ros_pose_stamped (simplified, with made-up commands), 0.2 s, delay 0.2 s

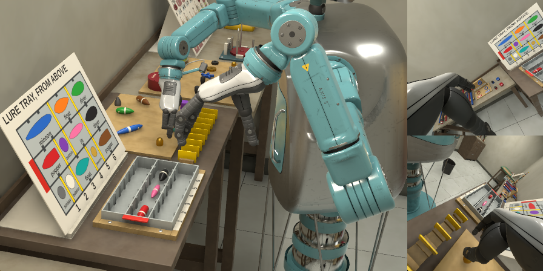R 410 -190 70, 0 -12 -99, 12 99 -12, 20, tips 15 23 124, 15 71 125, 6 43 74. L 309 475 389, 0 0 -100, -100 0 0, 96, tips 15 12 123, 21 -106 124, 4 -106 125. Base. Camera 352 1483 900, -2 -89 -45, -100 -1 5
right_pose: {position: {x: 0.4103, y: -0.1897, z: 0.0702}, orientation: {x: 0.059, y: 0.996, z: -0.059, w: 0.002}}
right_gripper: {position: 0.0195}
right_thumb: {thumb_x: 0.0150, thumb_y: 0.0227, thumb_z: 0.1241}
right_index: {index_x: 0.0155, index_y: 0.0713, index_z: 0.1250}
right_middle: {middle_x: 0.0062, middle_y: 0.0432, middle_z: 0.0740}
left_pose: {position: {x: 0.3088, y: 0.4753, z: 0.3890}, orientation: {x: 0.706, y: -0.708, z: 0.002, w: 0.000}}
left_gripper: {position: 0.0960}
left_thumb: {thumb_x: 0.0151, thumb_y: 0.0120, thumb_z: 0.1231}
left_index: {index_x: 0.0212, index_y: -0.1057, index_z: 0.1242}
left_middle: {middle_x: 0.0041, middle_y: -0.1062, middle_z: 0.1253}
base: {forward: 0.0000, left: 0.0000, turn_left: 0.000}

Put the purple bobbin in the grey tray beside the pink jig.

right_pose: {position: {x: 0.3991, y: -0.2887, z: 0.0684}, orientation: {x: 0.036, y: 0.999, z: -0.029, w: 0.001}}
right_gripper: {position: 0.0218}
right_thumb: {thumb_x: 0.0154, thumb_y: 0.0209, thumb_z: 0.1241}
right_index: {index_x: 0.0154, index_y: 0.0727, index_z: 0.1252}
right_middle: {middle_x: 0.0062, middle_y: 0.0434, middle_z: 0.0751}
left_pose: {position: {x: 0.3087, y: 0.4753, z: 0.3888}, orientation: {x: 0.706, y: -0.708, z: 0.001, w: 0.000}}
base: {forward: 0.0001, left: -0.0002, turn_left: 0.000}
